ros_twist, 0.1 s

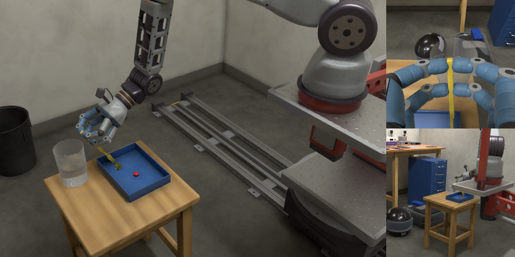R 849 -408 596, 88 5 -47, 6 -100 0, 2, tips 18 -9 130, 18 9 130, -18 9 130, -18 -9 130. Camera 1126 491 1255, -49 -66 -57, -80 59 0

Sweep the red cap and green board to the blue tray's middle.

twist: {linear: {x: -0.009, y: 0.058, z: 0.000}, angular: {x: 0.00, y: 0.00, z: 0.00}}
gripper: {position: 0.000}
thumb: {thumb_x: 0.000, thumb_y: 0.000, thumb_z: 0.000}
index: {index_x: 0.000, index_y: 0.000, index_z: 0.000}
middle: {middle_x: 0.000, middle_y: 0.000, middle_z: 0.000}
ring: {ring_x: 0.000, ring_y: 0.000, ring_z: 0.000}
